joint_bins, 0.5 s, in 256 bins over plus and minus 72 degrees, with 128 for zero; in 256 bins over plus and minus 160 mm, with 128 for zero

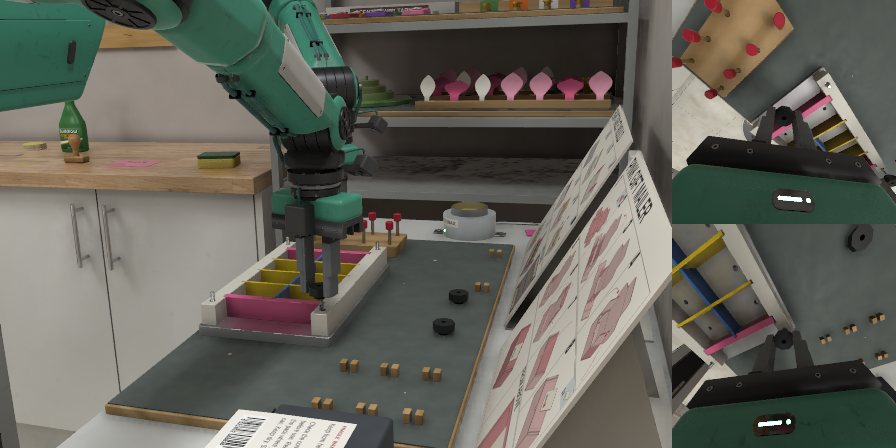R joints 84 5 -117 92 -98 63 -163, 489 58 913, -1 -1 -100, 95 -30 -1, 26. L joints 81 70 -115 121 67 -63 97, 416 360 929, 0 0 -100, 64 -77 0, 26. Torso joints 788. Base. Camera 800 -799 1231, -31 92 -25, 95 31 -4

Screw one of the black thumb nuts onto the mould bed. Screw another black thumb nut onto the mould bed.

128 128 128 128 128 128 128 0 119 133 133 139 118 125 190 0 128 128 128 128
